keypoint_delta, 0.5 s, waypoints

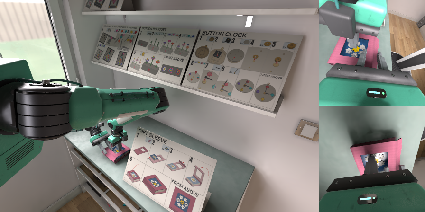R -254 756 813, -1 100 0, -64 -1 -77, 0. L -318 743 789, 61 56 -56, -64 -8 -77, 32. Base. Camera 786, 0 48 88, 100 0 0

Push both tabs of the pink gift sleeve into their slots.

R501506499500500501500500501 L501502501512503516493498492 B500500500
